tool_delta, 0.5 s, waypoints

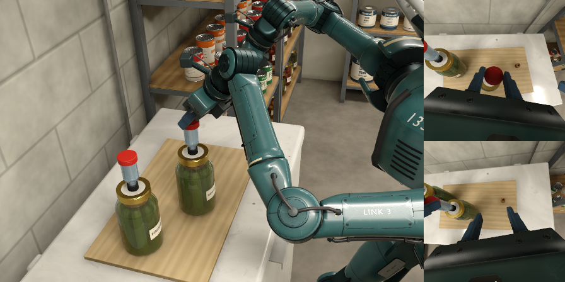R 16 509 1004, -57 82 7, 12 1 99, 54. L -74 520 847, -51 78 37, 58 0 81, 40. Base. Camera 797, -3 57 82, 100 5 0

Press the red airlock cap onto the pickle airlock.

R500500500 L495499506500499500460 B500500500
